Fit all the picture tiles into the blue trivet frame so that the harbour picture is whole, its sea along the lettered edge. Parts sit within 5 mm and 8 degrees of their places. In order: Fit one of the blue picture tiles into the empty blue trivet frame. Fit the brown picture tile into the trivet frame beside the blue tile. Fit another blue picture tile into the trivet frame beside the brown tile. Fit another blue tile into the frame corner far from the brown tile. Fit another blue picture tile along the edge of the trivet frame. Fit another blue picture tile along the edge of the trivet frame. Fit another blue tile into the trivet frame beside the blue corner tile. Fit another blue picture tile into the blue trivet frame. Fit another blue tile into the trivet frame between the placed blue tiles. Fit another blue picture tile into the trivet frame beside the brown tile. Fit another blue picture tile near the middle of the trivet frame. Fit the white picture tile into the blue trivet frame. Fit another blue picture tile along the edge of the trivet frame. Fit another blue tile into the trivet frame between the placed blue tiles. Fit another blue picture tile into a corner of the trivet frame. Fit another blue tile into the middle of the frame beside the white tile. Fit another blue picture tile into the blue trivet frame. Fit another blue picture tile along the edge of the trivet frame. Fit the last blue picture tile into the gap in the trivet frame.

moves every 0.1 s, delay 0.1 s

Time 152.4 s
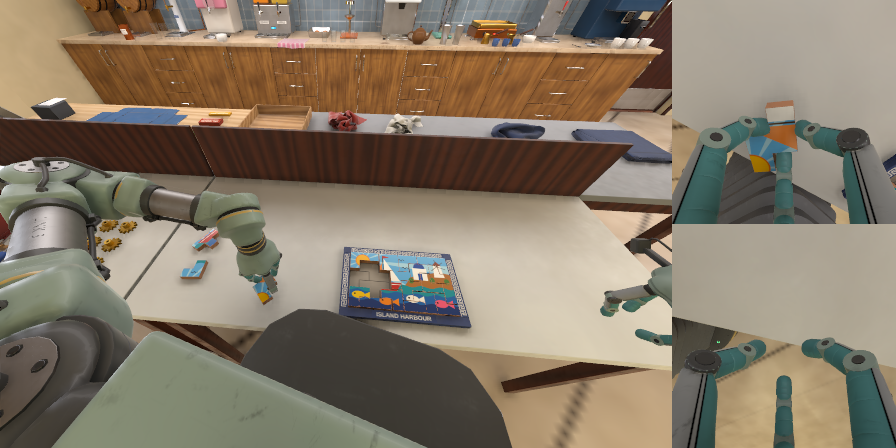C548 R639612286500600500594500465044t500470646i526515647m474515646e639541216 L454633317499600500554500584030t500520646i521488647m479488646e383558314 E519548

L562498506500557499500
L562498506500557499500
L562499507500557500500
L562499506500557500500
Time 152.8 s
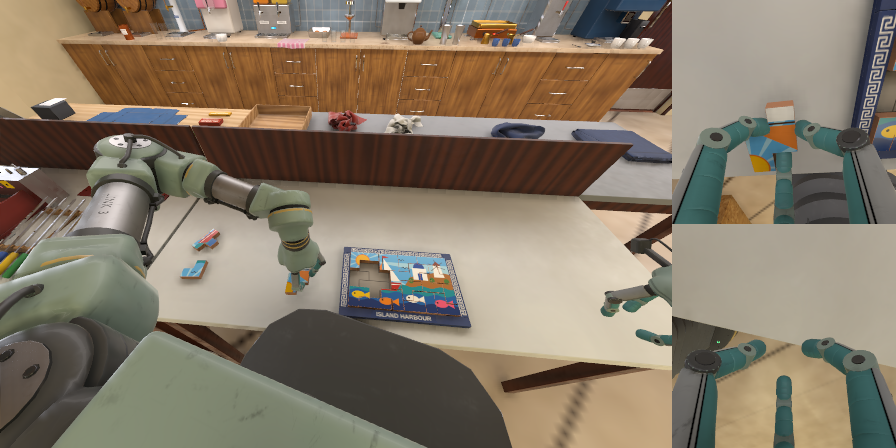C548 R638612286500600500594500465044t500470646i526515647m474515646e639541216 L477633319500600500596500528030t500520646i521488647m479488646e407557330 E519548

L562498506500558499500
L561498506500558499500e567482513
Re500498504 L561499507500557499500e567484508
L560500507500557499500
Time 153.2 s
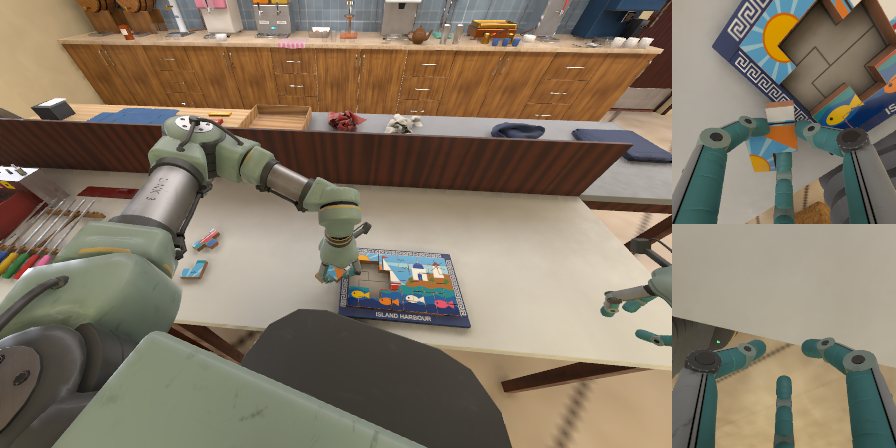C548 R638612286500600500594500465044t500470646i526515647m474515646e639541216 L499633322500600500590500457030t500520646i521488647m479488646e432553338 E519548

L557503506500554499500
L551503505501549499500
L537503503501535499500
L522503502500521500500
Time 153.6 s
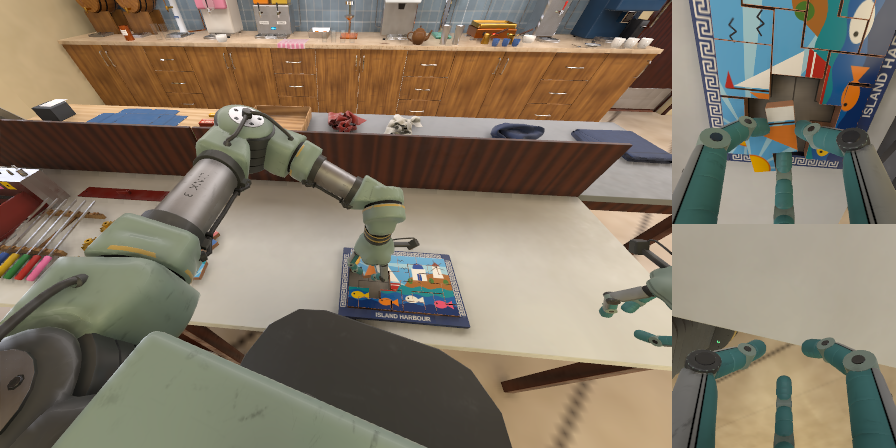C548 R638613286500600500594500465044t500470646i526515647m474515646e639541216 L520635324500600500546500411030t500520646i521488647m479488646e454549338 E519548

L508501501500510500500
hold
hold
hold
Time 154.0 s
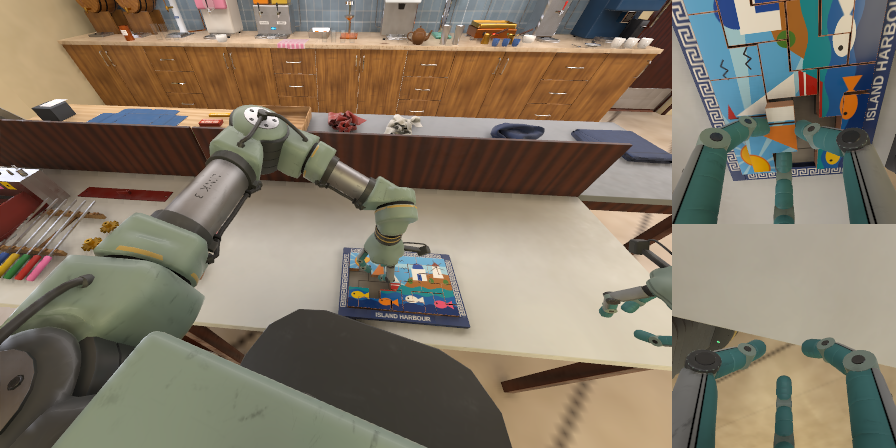C548 R638613286500600500594500465044t500470646i526515647m474515646e639541216 L524636325500600500534500406030t500520646i521488647m479488646e460549338 E519548

hold
L499499499
hold
L498499499
L497499499
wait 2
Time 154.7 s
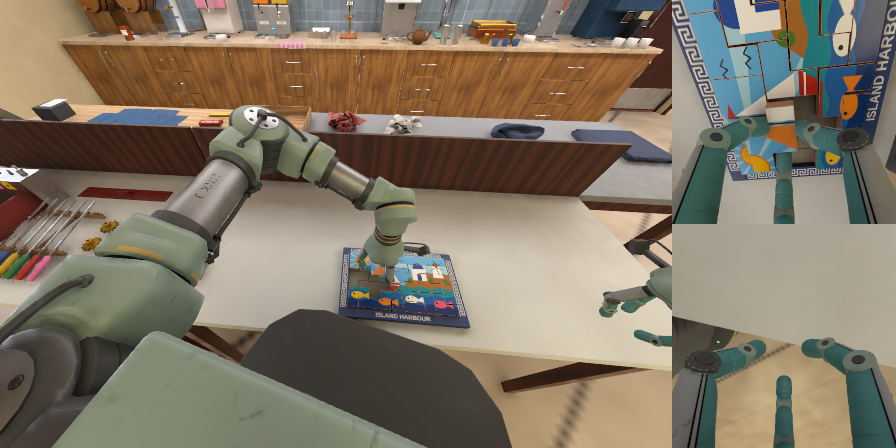C548 R638613286500600500594500465044t500470646i526515647m474515646e639541216 L524636325500600500534500406030t500520646i521488647m479488646e460549338 E519548

hold
L498501499501501500500
L498503499502502500500
L498504499502502500500
L499503499
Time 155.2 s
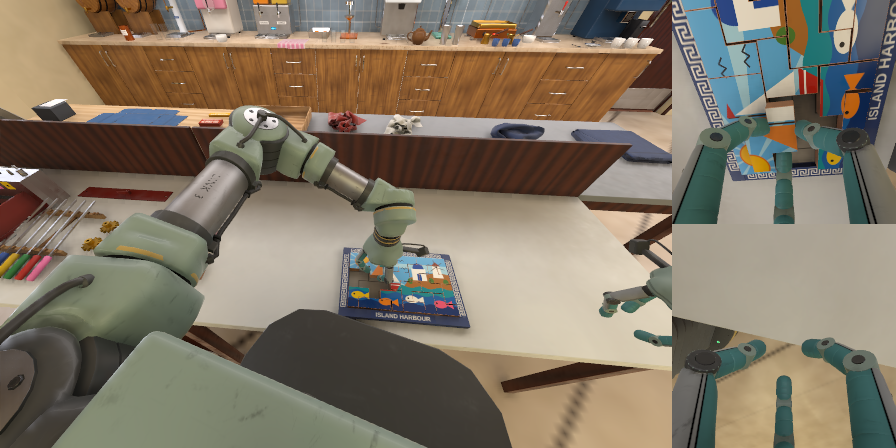C548 R638613286500600500594500465044t500470646i526515647m474515646e639541216 L523637325500600501533501406030t500520646i521488647m479488646e460549338 E519548

L499503499
L499504499
L500502500
L500500501
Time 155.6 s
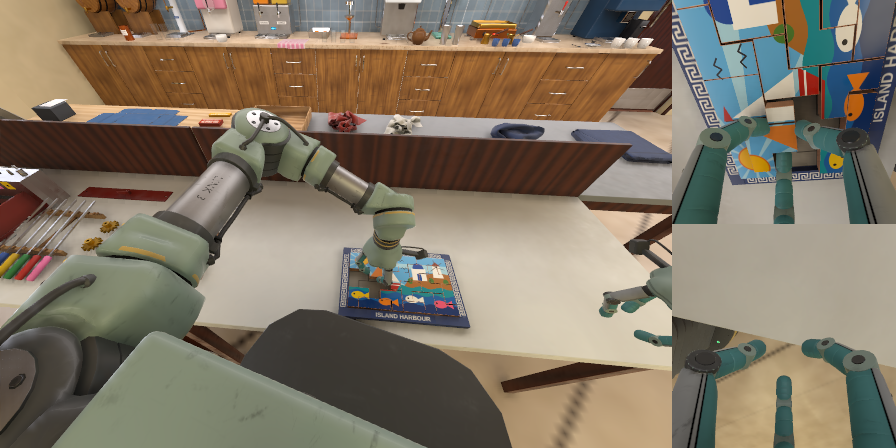C548 R638613286500600500594500465044t500470646i526515647m474515646e639541216 L523638325500600502532502405030t500520646i521488647m479488646e461550338 E519548

hold
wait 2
L499499499t500492497i488507495m512505495
Lt500497499i496502499m504502499
Lt500501500i501500500m499500500
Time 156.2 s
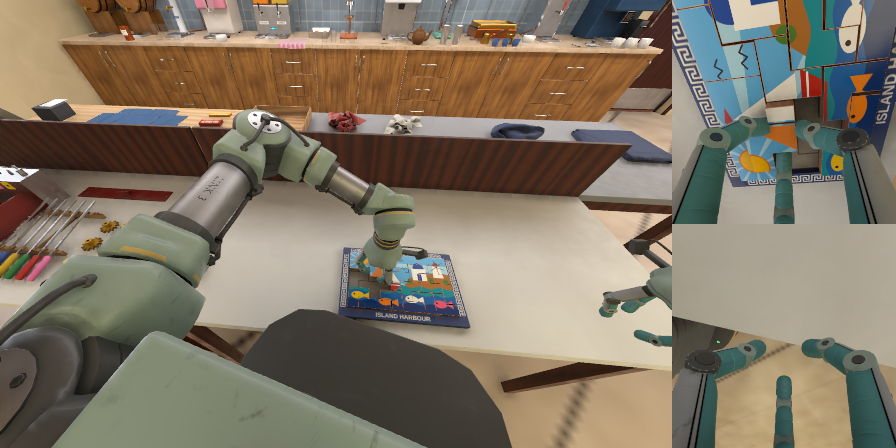C548 R638613286500600500594500465044t500470646i526515647m474515646e639541216 L523639325500600502532502405030t500520646i521488647m479488646e461550338 E519548

Lt500502500i502499500m498499500
Lt500503500i503499500m498498500
Lt500504500i504498500m497498500
Lt500508500i507496500m495497500
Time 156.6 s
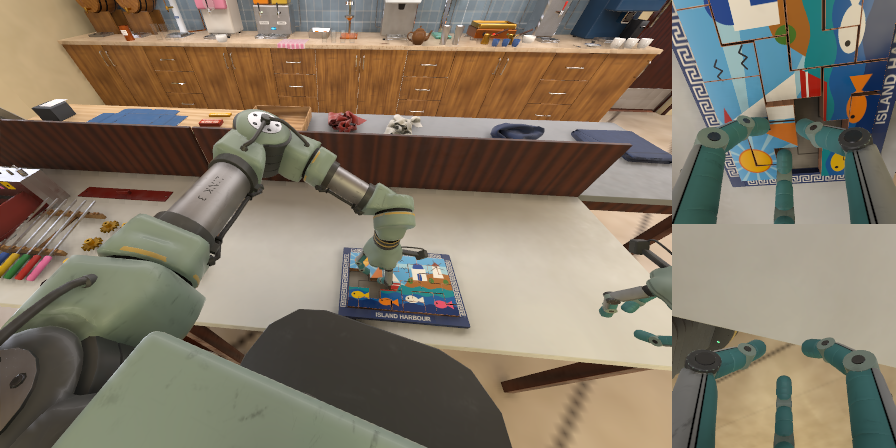C548 R638613286500600500594500465044t500470646i526515647m474515646e639541216 L523639325500600502532502405035t500523647i523487647m477487647e461550338 E519548

Lt500507500i507496500m497498500
Lt500505500i507496500
Lm499499500
hold
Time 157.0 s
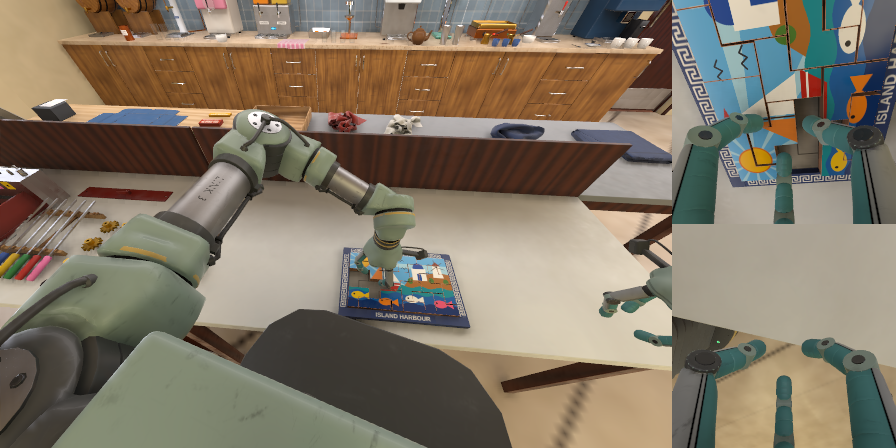C548 R638613286500600500594500465044t500470646i526515647m474515646e639541216 L523639325500600502532502405048t500531647i529483646m473484647e461550338 E519548

L499496500
L498492500i500499500
L497488500500498500500i497501500
L491486499500494500500i496502500
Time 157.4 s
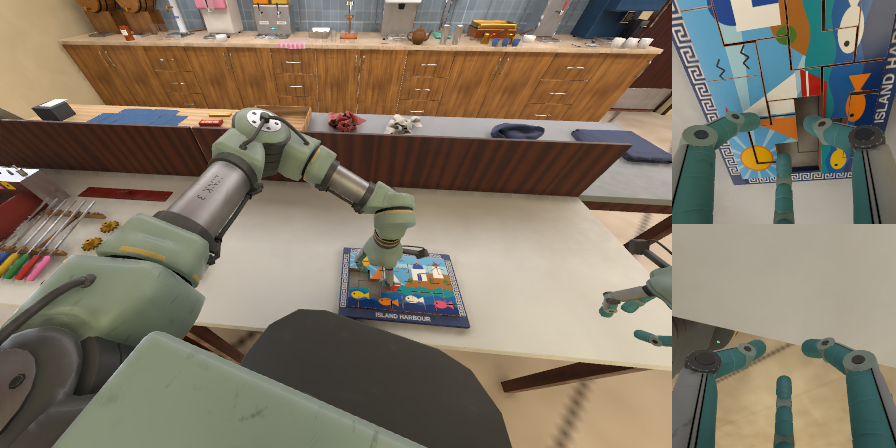C548 R638613286500600500594500465044t500470646i526515647m474515646e639541216 L523637325500600502532502405051t500532647i532481646m472484647e461550337 E519548

L472488500500479500500
L451490501500463500500
L435494501500450500500
L429497501500445500500
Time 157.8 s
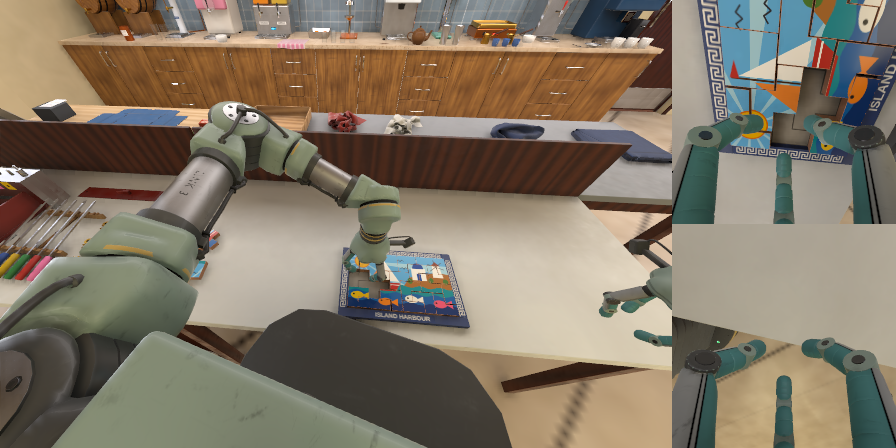C548 R638613286500600500594500465044t500470646i526515647m474515646e638541216 L512634326499600502559502419048t500532647i528483646m472484647e452547339 E519548

L427499501499443500500
L428499501499442500500
L428499501500442500500
L428499501500443500500
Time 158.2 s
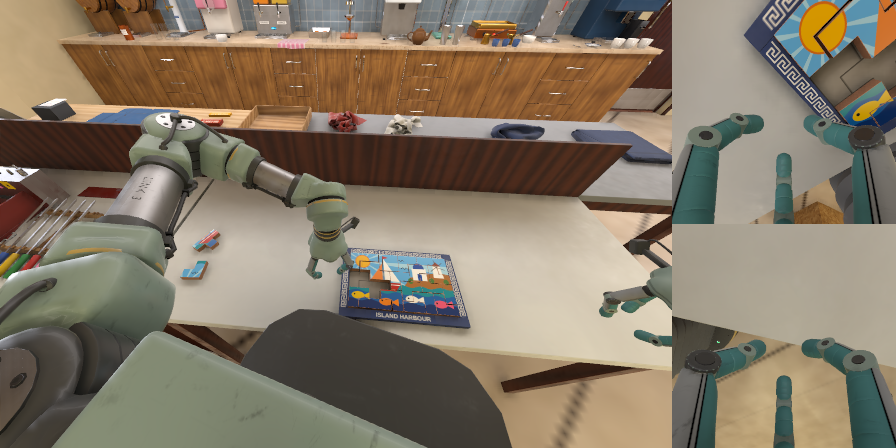C548 R638613286500600500594500465044t500470646i526515647m474515646e639541216 L487633326499600500597501478048t500532647i528483646m472484647e425551337 E519548

L427500501500443500500
L428500501500443500500
L428499501500443500500
L428499501500443500500
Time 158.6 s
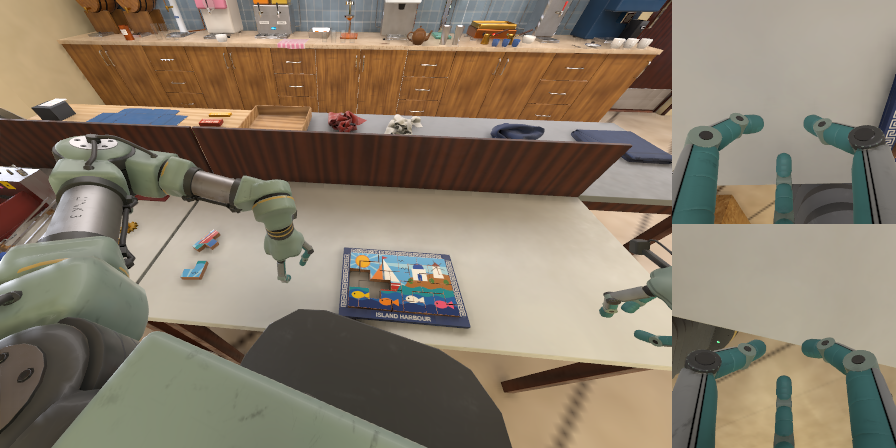C548 R638613286500600500594500465044t500470646i526515647m474515646e639541216 L461633327500600500588501547048t500532647i528483646m472484647e397555325 E519548

L428499501500443500500
L428500501500443500500
L428499501500443500500
L428499501500443501500
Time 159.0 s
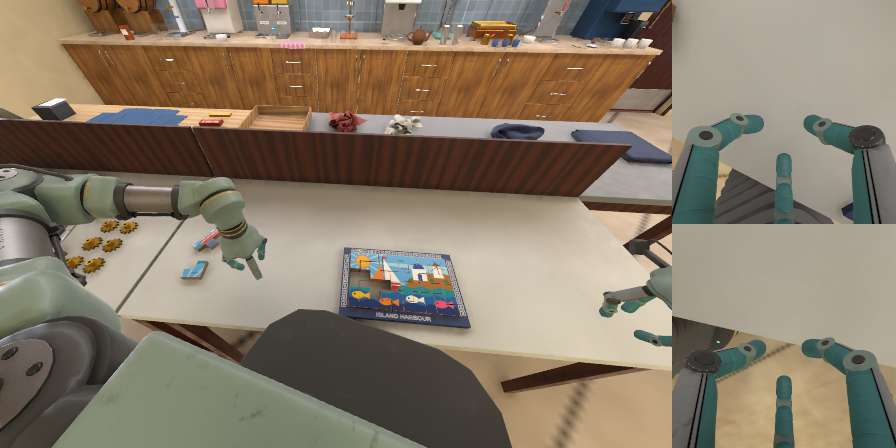C548 R639612286500600500594500465044t500470646i526515647m474515646e639541216 L435634327501600499535501594048t500532647i528483646m472484647e374556304 E519548

L428500501500443501500
L429502501501444501500
L433504501501447501500e482498455
L440505501501452501500e488500464
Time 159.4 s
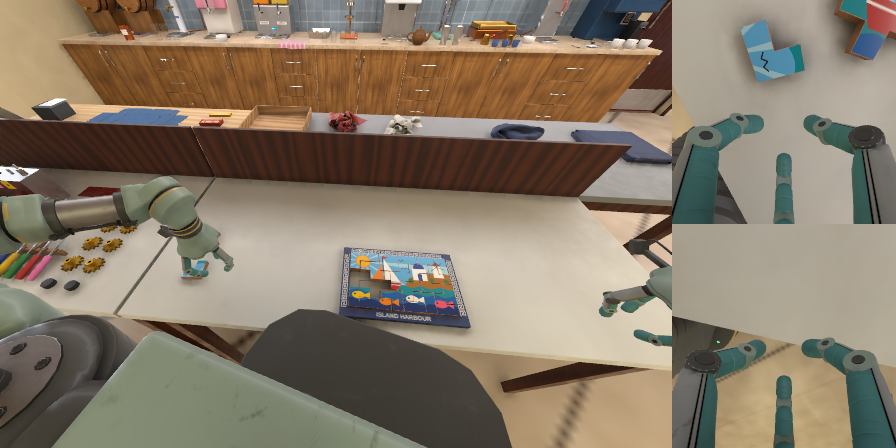C548 R639612286500600500594500465044t500470646i526515647m474515646e639541217 L409634328500600500465500594048t500532647i528483646m472484647e362555283 E519548

L457506501500465500500e493502477
L474505500500479500500
L489503499500491500500
hold
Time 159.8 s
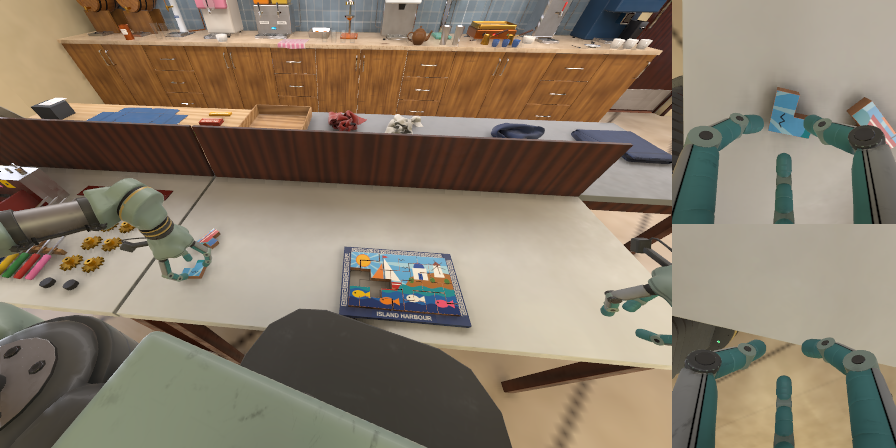C548 R639611286500600500594500465044t500470646i526515647m474515646e640541217 L395636328501600500430500571048t500532647i528483646m472484647e358554273 E519548

hold
hold
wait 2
L501499500
L502498500
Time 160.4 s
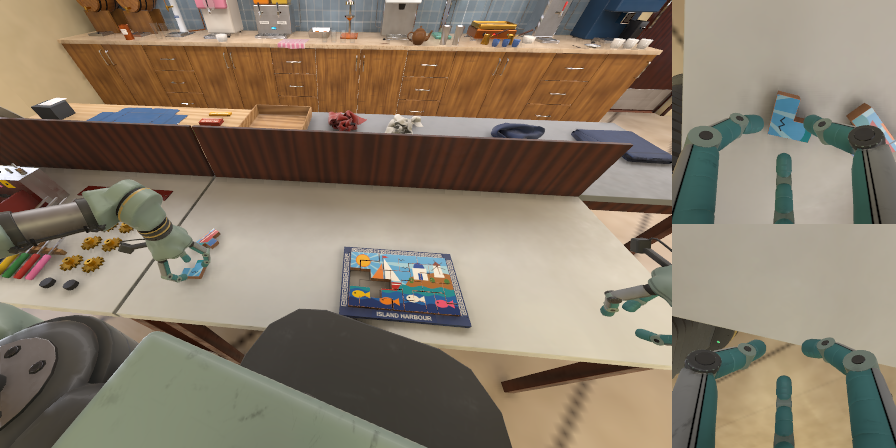C548 R639612286500600500594500465044t500470646i526515647m474515646e639541217 L394636328500600500429500571048t500532647i528483646m472484647e358554272 E519548

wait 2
L500499499
hold
L500500499t500498500i498502500m502501500
L499503498t500496499i496503499m505503499
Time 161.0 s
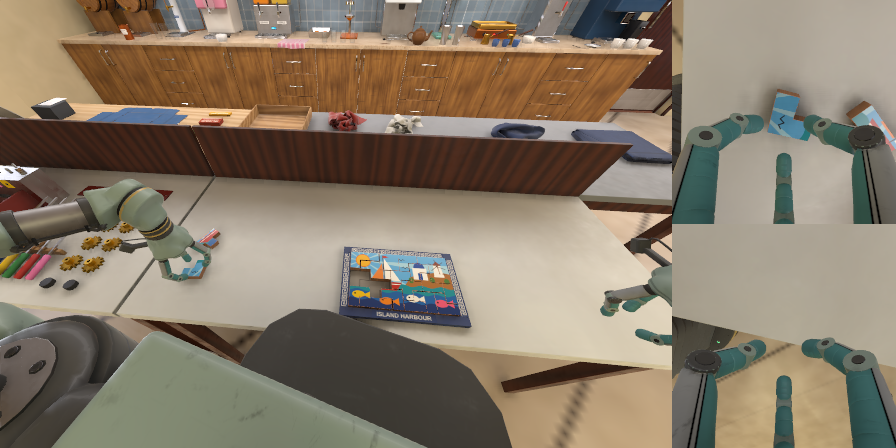C548 R639612286500600500594500465044t500470646i526515647m474515646e639541217 L395636328500600500429500571048t500532647i528484646m472484647e358554272 E519548

L498507498t500498500i498501500m502501500
L498510498t500496499i496502499m505503498
L499511499t500501500i501500500m499500500
L499510499i501500501
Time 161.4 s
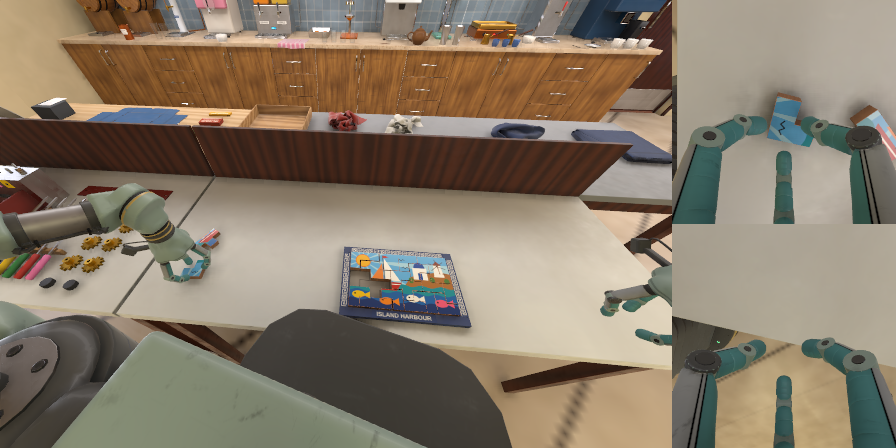C548 R639612286500600500594500465044t500470646i526515647m474515646e639541217 L394639328500600500429500571039t500528646i524486646m476486646e358554273 E519548

L500509499t500502501
L500506499
hold
hold
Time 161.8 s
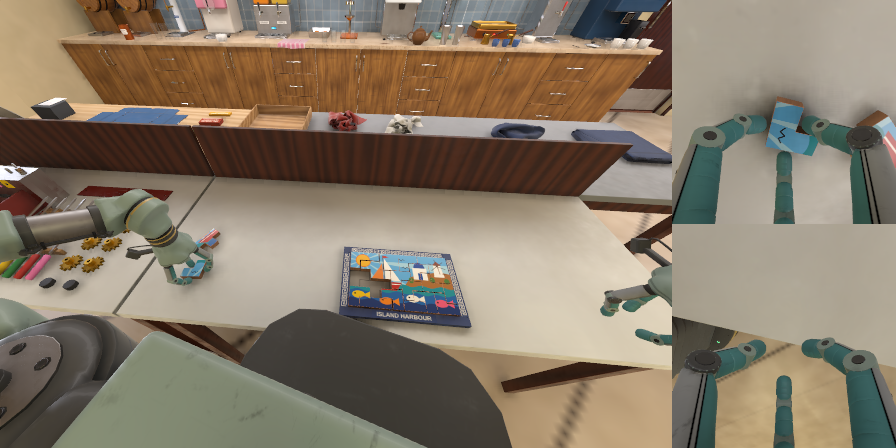C548 R639612286500600500594500465044t500470646i526515647m474515646e639541217 L394642328500600500429500571043t500530647i526485647m474486646e358554274 E519548

L500499499
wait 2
Lt500494500i495503500m504502501
hold
Lt500494500i495503500m504502500
Lt500494500i495503500m506503500
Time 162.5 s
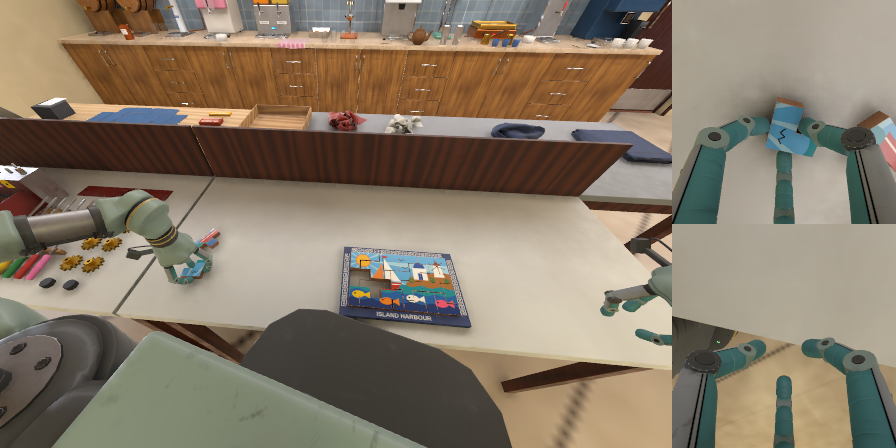C548 R639612286500600500594500465044t500470646i526515647m474515646e639541217 L394642328500600500429500571035t500525647i522487647m477487647e358554274 E519548

Lt500499500i499500500
Lt500496498i495503498m505503498
Lt500492496i489507495m510506495
Lt500487494i483509492m514509492
L500496499t500487495i483510492m515509492
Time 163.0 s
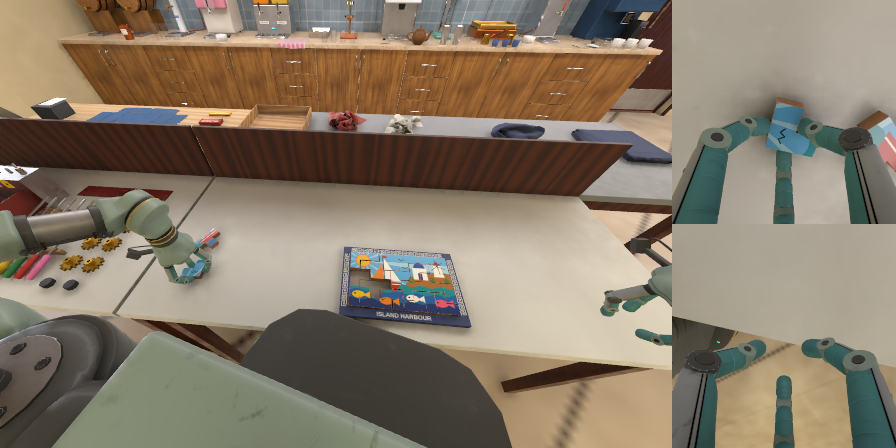C548 R639612286500600500594500465044t500470646i526515647m474515646e639541217 L394642328500600500429500571031t500523647i521488647m480488647e358554274 E519548

L500490499
L501483499500501500500
L503477499500502500500i485509492
L516476499500513500500
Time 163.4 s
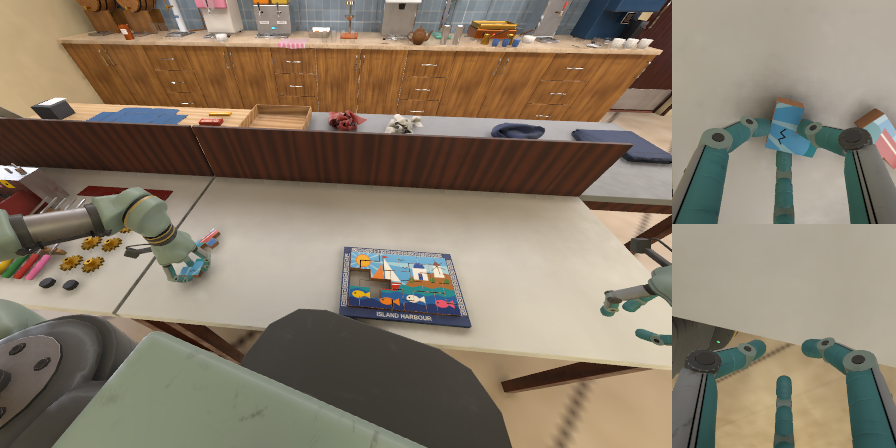C548 R639612286500600500594500465044t500470646i526515647m474515646e640541217 L394640328500600500430500571030t500523647i520488647m480488647e358554273 E519548

L537480498500529500500
L556487498500545500500
L567494497500553500500
L570497498500557500500e523505554
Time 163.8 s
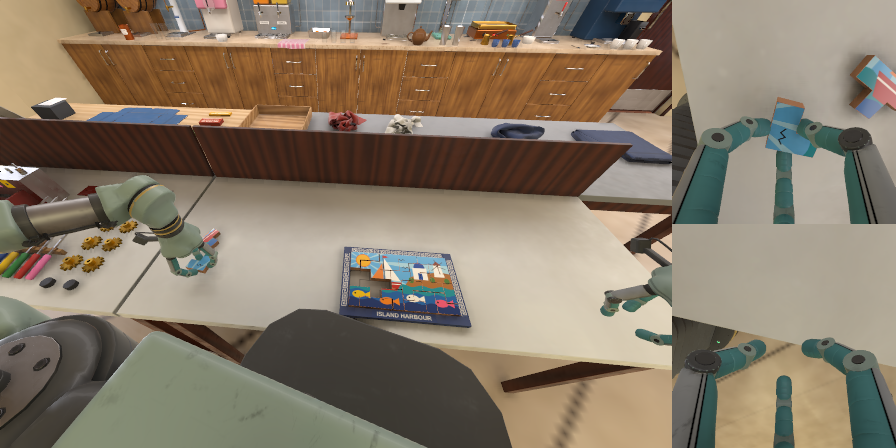C548 R639612286500600500594500465044t500470646i526515647m474515646e640541217 L405633328500600500454500589030t500523647i520489647m480489647e360554278 E519548

L571499497500557500500e531504559
L570498497500557500500e537501561
L570499497500557500500e544500562
L570498497500557499500
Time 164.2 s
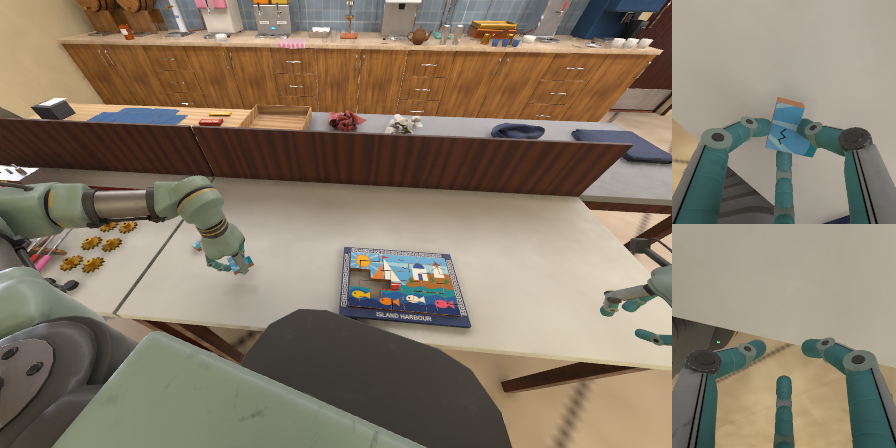C548 R639612286500600500594500465044t500470646i526515647m474515646e639541216 L431633327500600500523500597030t500523647i520489647m480489647e369555298 E519548

L571498497500557499500
L571498497500557499500
L571499497500557500500
L570499497500557500500
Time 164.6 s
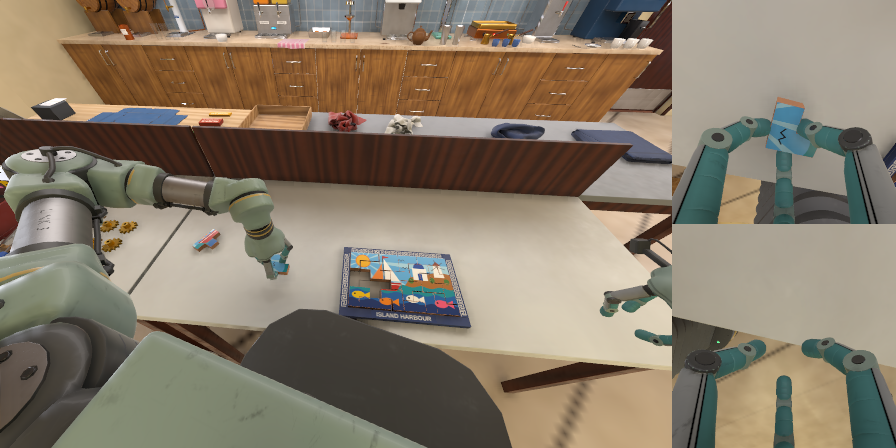C548 R639612286500600500594500465044t500470646i526515647m474515646e639541216 L456633327500600500582500557030t500523647i520489647m480489647e389555319 E519548

L570499497500557499500i485510493m514509493e575490538
L570499497500557499500
L569499498500557499500
L567501498500555499500
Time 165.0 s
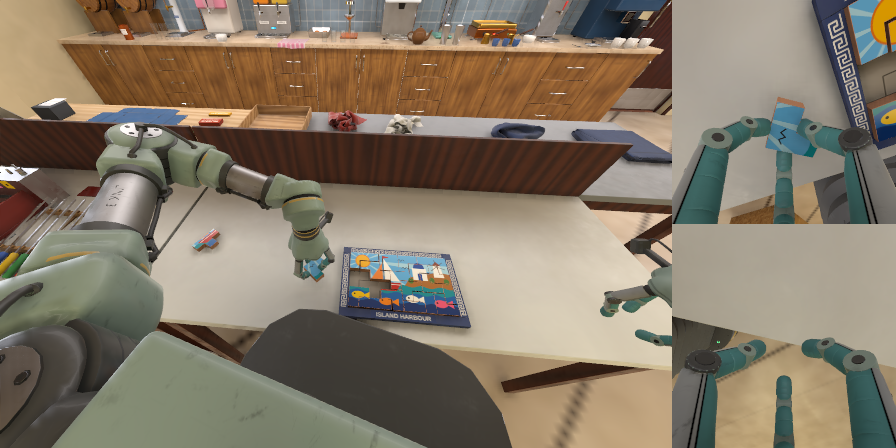C548 R638612286500600500594500465044t500470646i526515647m474515646e639541216 L482633326500600500599500489030t500523647i520489647m480489647e416552334 E519548

L563502498500552499500
L550503498500542499500
L533503498501528499500
L516503498500515499500
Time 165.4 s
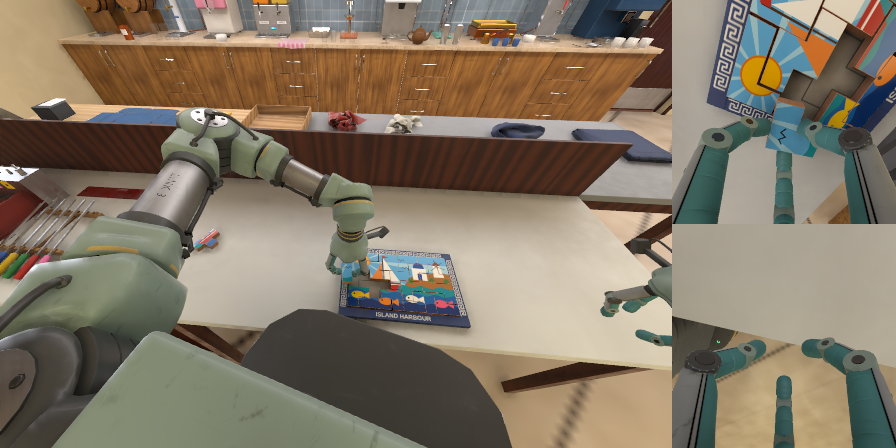C548 R638612286500600500594500465044t500470646i526515647m474515646e639541216 L505634325500600500572500431030t500523647i520489647m480489647e441549339 E519548

hold
hold
hold
hold
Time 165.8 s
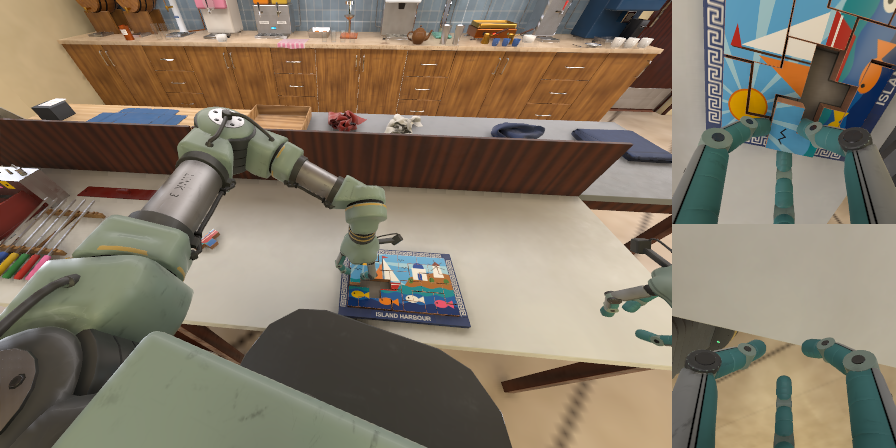C548 R638612286500600500594500465044t500470646i526515647m474515646e639541216 L509635325500600500562500422030t500523647i520489647m480489647e445550339 E519548

Li486511492
hold
hold
L497499500
hold
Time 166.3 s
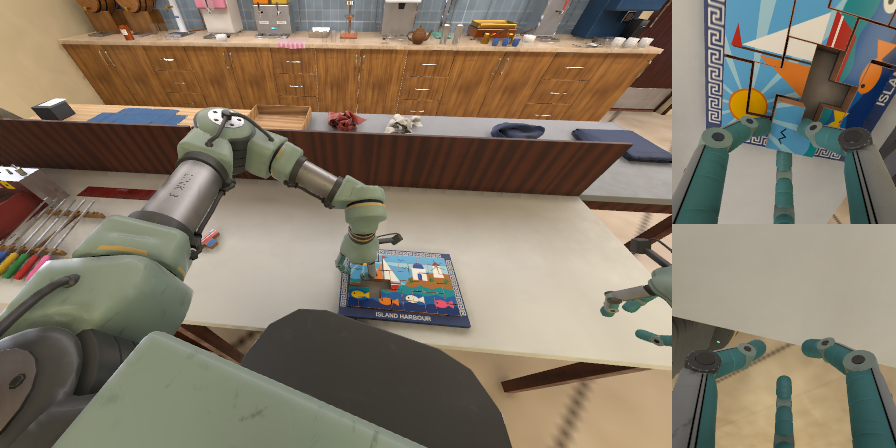C548 R638612286500600500594500465044t500470646i526515647m474515646e639541216 L509635325500600500563500422030t500523647i520489647m480489646e445550339 E519548

hold
hold
L498500499499498501500
L498501499498497502500
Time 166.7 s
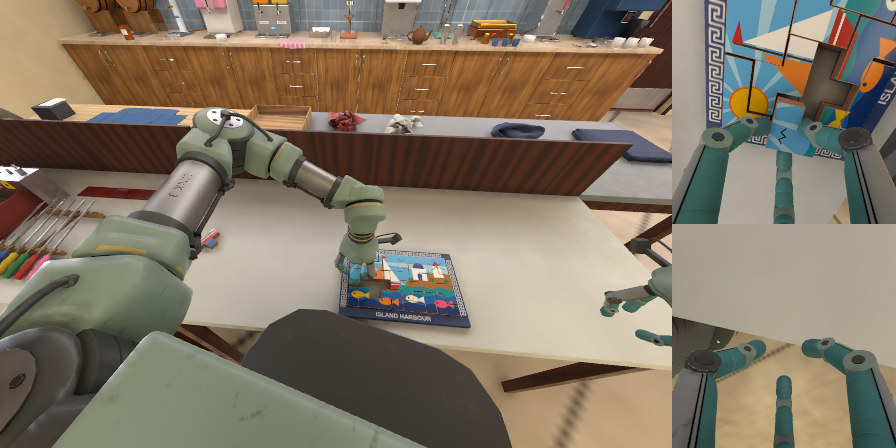C548 R638612286500600500594500465044t500470646i526515647m474515646e639541216 L509635325500600500563500422030t500523647i520489647m480489646e445550339 E519548

L499502499497497503500
L500502500497498503500
L500503500
L499504500498500501500
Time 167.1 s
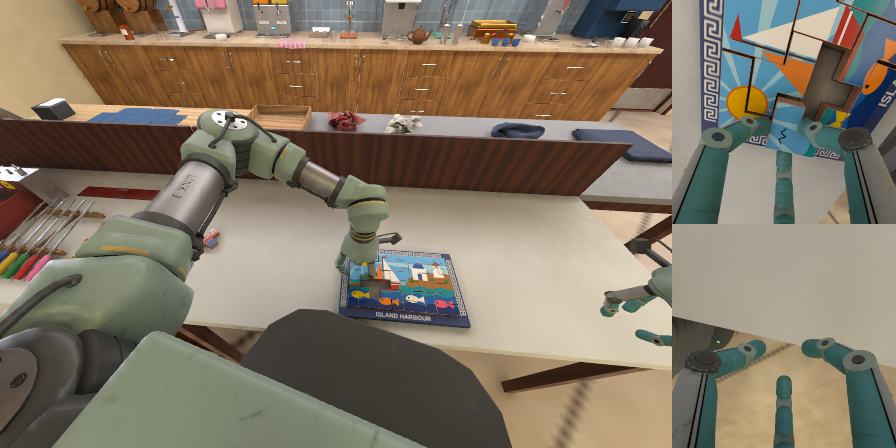C548 R638612286500600500594500465044t500470646i526515647m474515646e639541216 L509636325497600496565499424030t500523647i520489647m480489646e446551339 E519548

hold
L499500500
L499499501t500487494i485510492m513509493
L499499502
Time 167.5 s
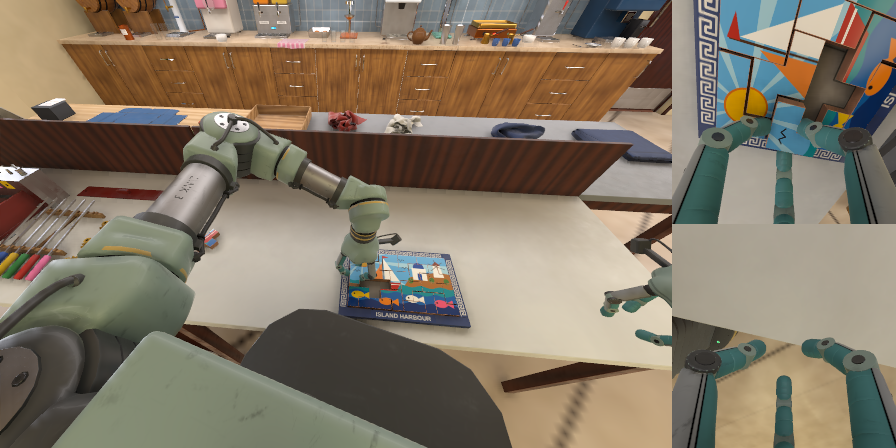C548 R638612286500600500594500465044t500470646i526515647m474515646e639541216 L509637325496600495565498424030t500523647i520489647m480489646e447551339 E519548

L499499501501500499500
L498499500502500498500
L498500498503500497500
L498500498503500496500
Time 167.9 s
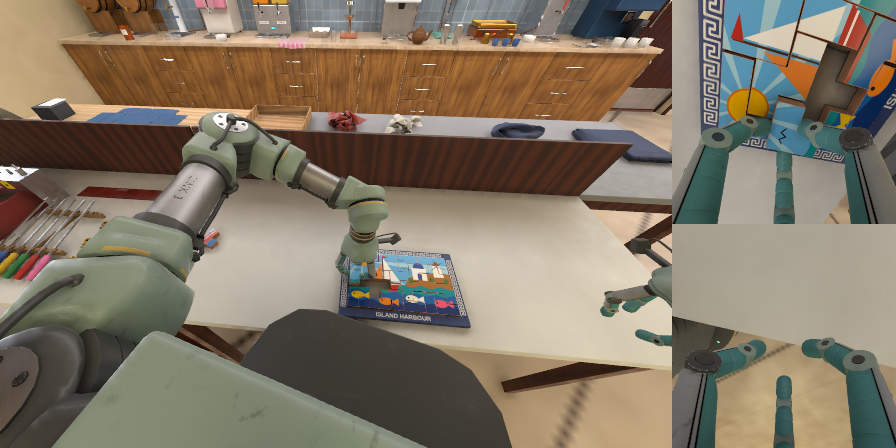C548 R638612286500600500594500465044t500470646i526515647m474515646e639541216 L509638326497600496565499424030t500523646i520489647m480489646e446552339 E519548

L498500498503500497500
L497499499502500498500
hold
hold
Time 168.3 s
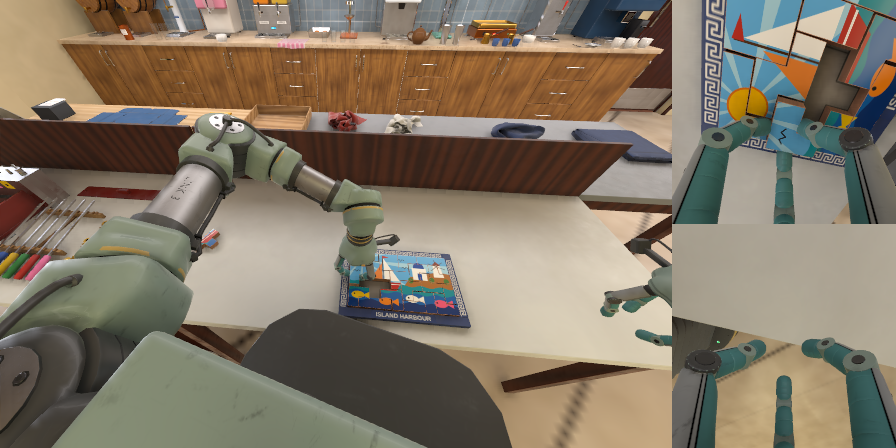C548 R638612286500600500594500465044t500470646i526515647m474515646e639541216 L509638326501600499565499424030t500523646i520489647m480489646e444552339 E519548

hold
L499499499t500490496i489508494m510507495
Lt500497499i496503499m503502499
Lt500501500i501500500m499500500
Lt500502500i502499500m498499500
Lt500503500i503498500m498498500
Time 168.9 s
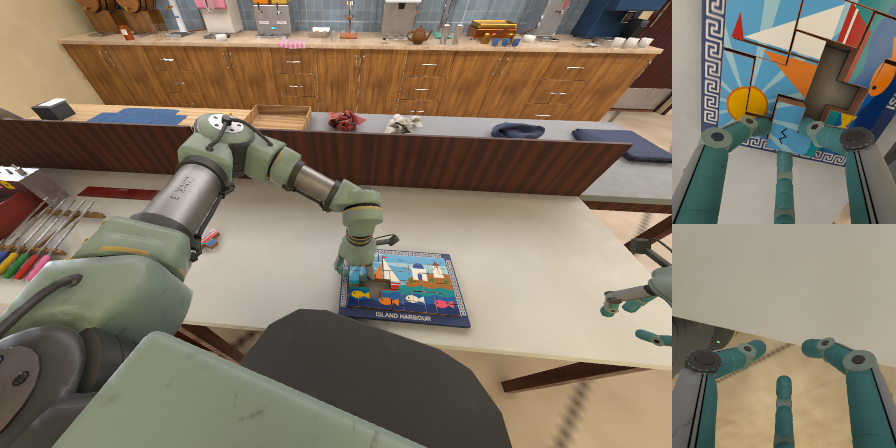C548 R638612286500600500594500465044t500470646i526515647m474515646e639541216 L509638326501600499565499424033t500525647i521489647m479489647e444552339 E519548

Lt500504500i504498500m497498500
Lt500507500i508495500m494496500
Li508495500
Li507495500
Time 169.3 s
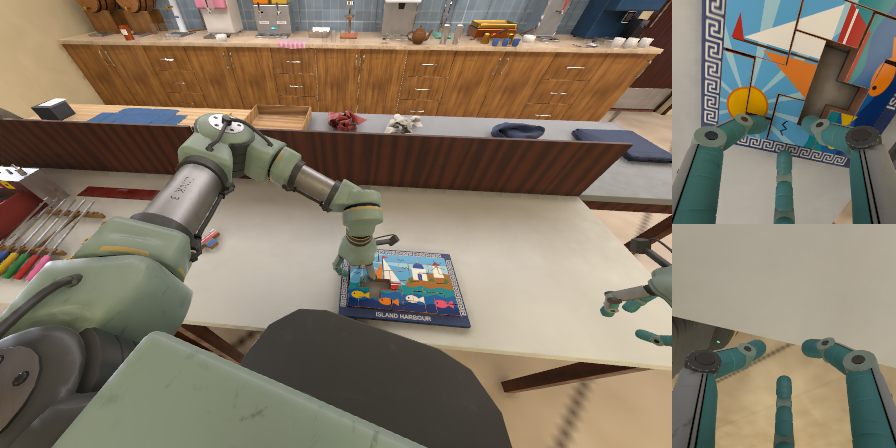C548 R638612286500600500594500465044t500470646i526515647m474515646e639541216 L509638326501600499565499424044t500531647i526486647m474486647e444552339 E519548

hold
Lm499499500
L499496500
L498492500i500499500
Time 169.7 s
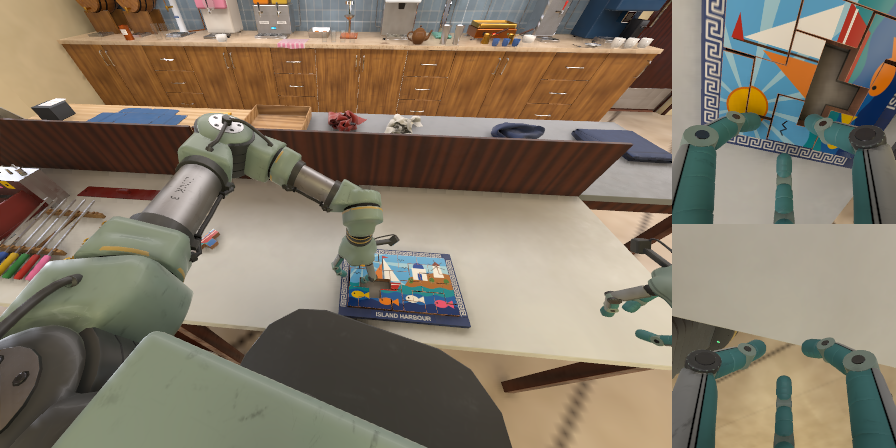C548 R638612286500600500594500465044t500470646i526515647m474515646e639541216 L509638326501600499565499424052t500533647i531482647m472484647e444552339 E519548

L496488500500499499500i498501500
L490486501500497499500i497502500
L469488507500490500500
L445490514500482500500
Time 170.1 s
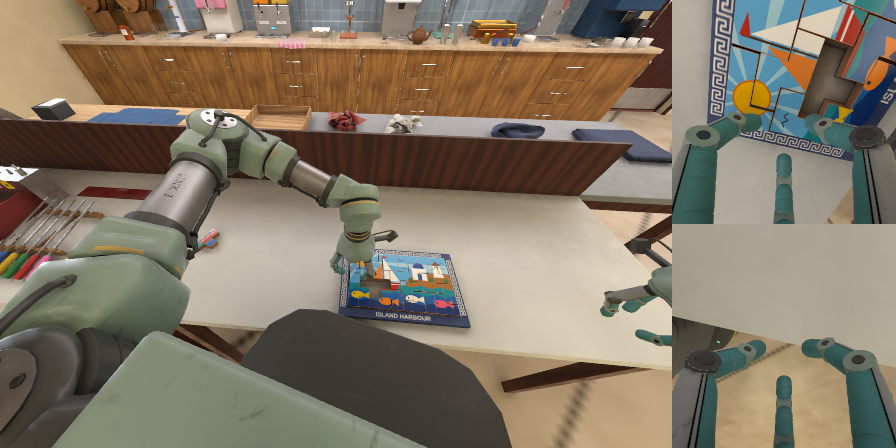C548 R638612286500600500594500465044t500470646i526515647m474515646e639541216 L507634326502600499567498426051t500533647i530483647m471484647e442550339 E519548

L426495519500476500500
L420497521500474500500
L418499521500473501500
L419499521500473501500
